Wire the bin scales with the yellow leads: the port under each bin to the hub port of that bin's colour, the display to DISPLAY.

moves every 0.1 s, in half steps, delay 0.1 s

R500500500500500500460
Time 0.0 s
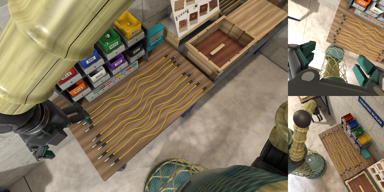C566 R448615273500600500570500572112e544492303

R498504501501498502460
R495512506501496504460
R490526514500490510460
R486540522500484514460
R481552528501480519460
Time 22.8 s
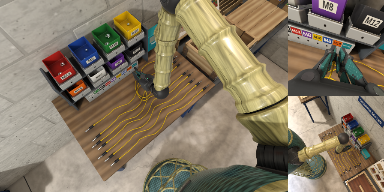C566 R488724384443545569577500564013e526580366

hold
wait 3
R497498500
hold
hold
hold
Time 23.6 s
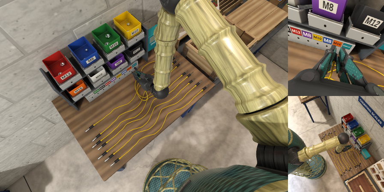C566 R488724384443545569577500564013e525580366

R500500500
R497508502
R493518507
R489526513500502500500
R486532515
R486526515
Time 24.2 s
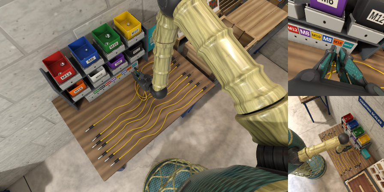C566 R486728386443545569577500564013e524583366

R486514515
R486504515
R486500515
R484500519505500504500
R479500522509500509500
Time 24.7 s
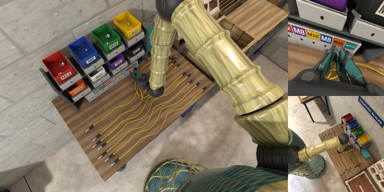C566 R483731391443544570577499563013e523587366

R477500523511500509500
R475498527511500509500
R471498528
R472498530
R480498520
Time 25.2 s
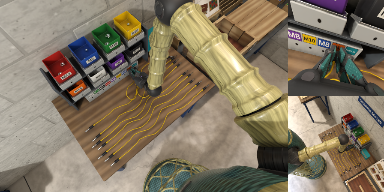C566 R479732395442538572578499563013e522591366

hold
hold
R492498506
R499498496
R501498494
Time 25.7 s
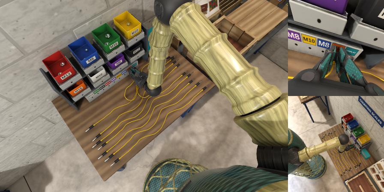C566 R479731395442537572578499563013e522591366

R501498494
hold
hold
R499498498500500500500
hold
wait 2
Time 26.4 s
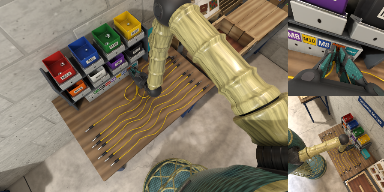C566 R479732395441536573578499563013e522592366

R500500500
hold
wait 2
R500500500500500500512
hold
hold
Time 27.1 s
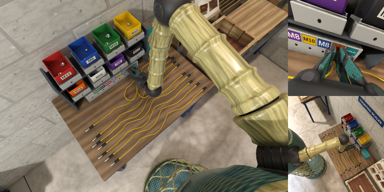C566 R479732395441536573578499563013e522592366

hold
R500496497
R503490493
R506484488501498502500
R507476483
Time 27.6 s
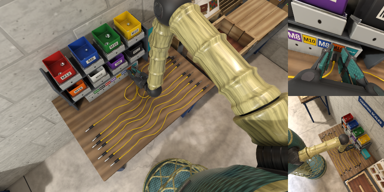C566 R480731394441536573578499563025e522591366

R505472477500494500500
R495470469499488498500
R487472460498482497500
R474478453497474495500
R466488448497468495500
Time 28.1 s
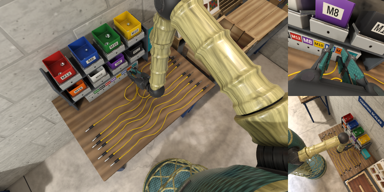C566 R479724387435537567572499570025e522584365

R461492445497464495500
R458492444497462495500
R458492444497462495500
R458494444497464495500
R458496444498464497500
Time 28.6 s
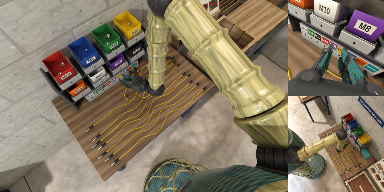C566 R469721372419542541545499589025e516577359

R458496444498462497500
R459498443499462498500
R459498443498462501500
R459500443498464501500
R458498444500464500500
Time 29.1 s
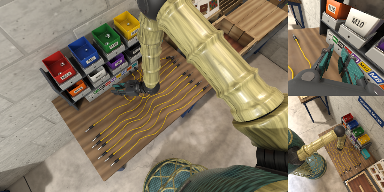C566 R457720357411544510512500599025e510575354

R459500443500462500500
R459498443500462500500
R459500443500462500500
R459500446500462500500
R461500445500464500500
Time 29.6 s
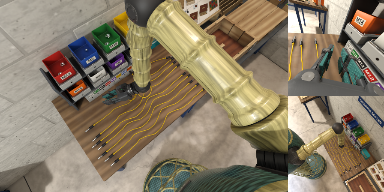C566 R446720341413544479476500597025e502575347

R461500442500464500500
R461504442500466500500
R459512443500468500500
R461522445499474498500
R463528448500480500500
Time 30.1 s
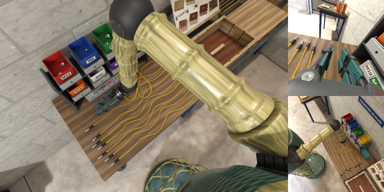C566 R435722326425544452446500584025e492578338

R466530453500484500500
R472530461500488500500
R480522472
R488514484500496500500
R495504493
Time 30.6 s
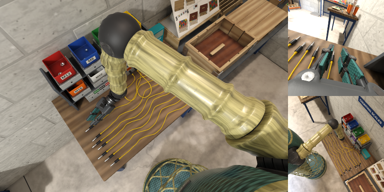C566 R426730315432545442435500576025e485587331

hold
R500500500
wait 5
R503500500
hold
hold
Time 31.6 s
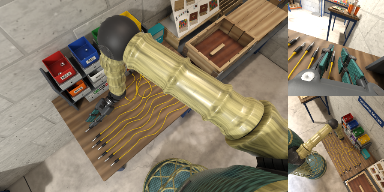C566 R426730314433545441434500575025e484587330

hold
R498506497
R493512493
R489522488
R489528488500502500500
R493528493
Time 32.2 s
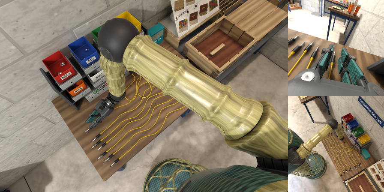C566 R424733313433545441434500575025e483590330

R495522496
R500516497
R502510499
R500504500
hold
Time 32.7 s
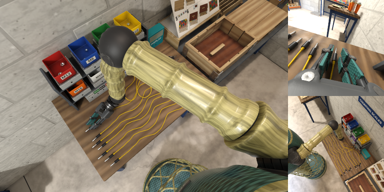C566 R423739311432544441435500576025e483596330

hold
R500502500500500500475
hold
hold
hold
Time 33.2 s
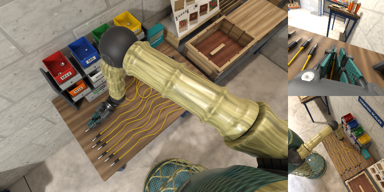C566 R423739312432544442435500576013e483596330

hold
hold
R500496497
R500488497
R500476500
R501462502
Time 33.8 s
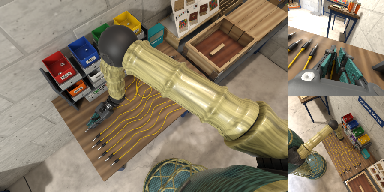C566 R423737311432545442435500576013e483595330

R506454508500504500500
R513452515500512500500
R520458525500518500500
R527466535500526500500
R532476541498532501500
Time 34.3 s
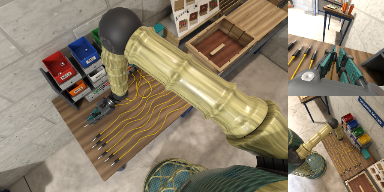C566 R427725316426545449443500582013e486583331

R538480547498534501500
R540482550500536500500
R540482550500536500500
R541486547500536500500
R542490546500536500500
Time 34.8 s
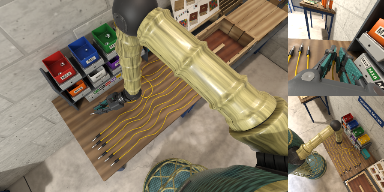C566 R438720328414544476473500596013e495575341

R542494546500538500500
R541496544500538500500
R543498543502536499500
R545500542502536499500
R546500544500538500500
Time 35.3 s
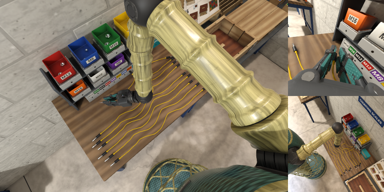C566 R450719341411545507508500600013e502574347

R546500544500538500500
R544500545500536500500
R545500542500536500500
R545500542501536502500
R546500544500538500500
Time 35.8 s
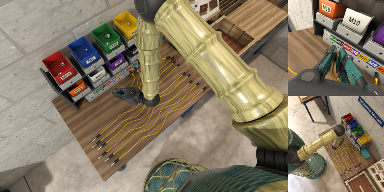C566 R462719353419545537542500591013e508575353

R544502545500536500500
R544502545502534499500
R542506549502532499500
R537512555500528500500
R531516557500522500500
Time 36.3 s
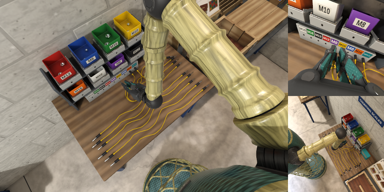C566 R474720366435545561568500573013e514577358

R526516553500516500500
R519512543500512500500
R511508529500508500500
R506504515
hold
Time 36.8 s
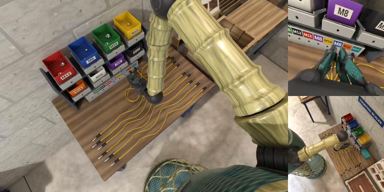C566 R480724378442545569577500564013e519580362

hold
hold
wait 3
R497508502
R495518506499502498500
R490528510
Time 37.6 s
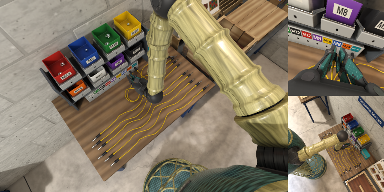C566 R480724378442545569577500564013e519581362

R486532515498502497500
R486526515
R488514514497502500500
R488504514
R486500518500500500500
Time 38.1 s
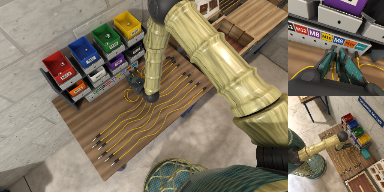C566 R477731382444547569578500563013e518586362

R484500519505500504500
R481500521509500506500
R479498522510500507500
R477498526509500509500
R475498527
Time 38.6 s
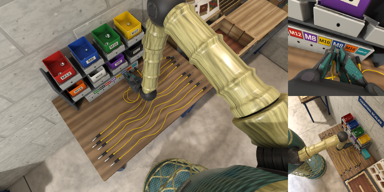C566 R473731386443543571578500563013e517589362

R481500521
R483498517
hold
hold
R495500506
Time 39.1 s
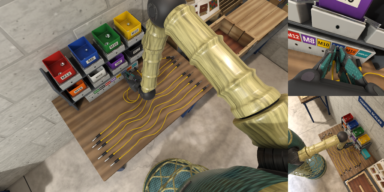C566 R472731388443541571578500562013e517589362

R500500497
R502500496
hold
hold
R500498497500498500512
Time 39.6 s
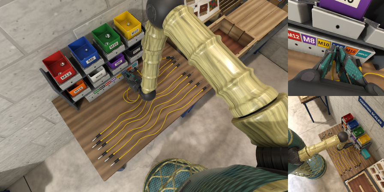C566 R472731388442539572578500563013e516591362

hold
R500498497
hold
R500496497
R504490495
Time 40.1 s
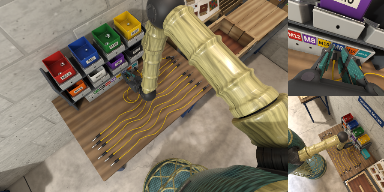C566 R472731388442539571578500563025e516590362

R506482488
R509474481500498500500
R506470474500492500500
R499470464500484500500
R489476454499478498500
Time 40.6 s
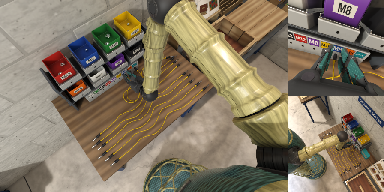C566 R473726384440539570576500565025e517585362

R480484448499470496500
R475488444499464496500
R473492441498462497500
R471494439496462498500
R473492441498462497500
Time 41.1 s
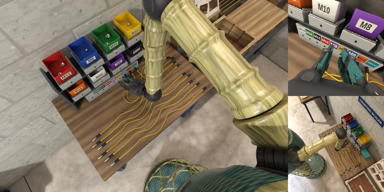C566 R468722369424542549554499584025e513579358

R473494441498462497500
R473496441499462498500
R473498441500462500500
R473498441500462500500
R473500441500462500500
